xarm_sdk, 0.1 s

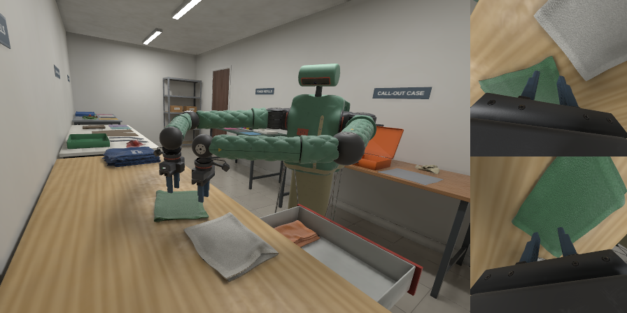R 838 -401 913, -8 -4 -100, -98 -19 8, 36. L 807 -271 897, -8 -4 -100, 98 19 -9, 36. Base. Camera 1466 208 1264, -86 -45 -24, -48 88 6
right.set_servo_cartesian([837.6, -401.1, 913.4, 175.3, -1.3, -79.1])
right.set_gripper_position(280)
left.set_servo_cartesian([807.1, -270.6, 897.1, -175.0, 1.3, 100.9])
left.set_gripper_position(278)
base.move(0.0, 0.0, 0.0)

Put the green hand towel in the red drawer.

right.set_servo_cartesian([815.2, -404.5, 924.6, 178.2, -0.4, -86.2])
left.set_servo_cartesian([804.7, -271.6, 905.5, -178.3, 0.1, 93.4])
base.move(0.0, -0.1, 0.0)
